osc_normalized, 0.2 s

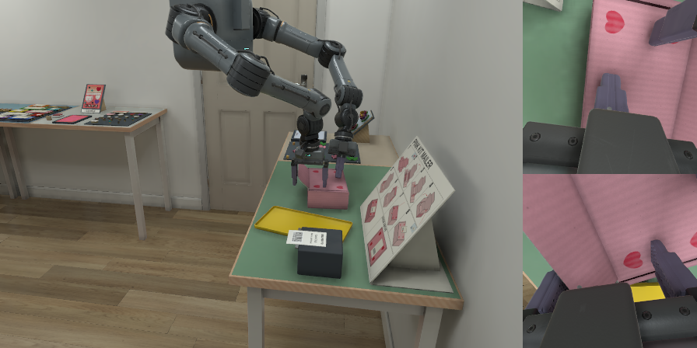R 429 -112 76, 4 1 -100, 98 19 4, 94. L 503 -17 83, 5 -44 -89, -95 -31 10, 0. Base. Camera 846 -1294 605, -42 83 -37, 89 45 -1

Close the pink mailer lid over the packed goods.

[-0.054, -0.002, 0.110, 0.004, -0.045, 0.137, -1.00, 0.000, -0.002, -0.016, 0.000, 0.000, 0.000, 1.00, 0.000, 0.000, 0.000]
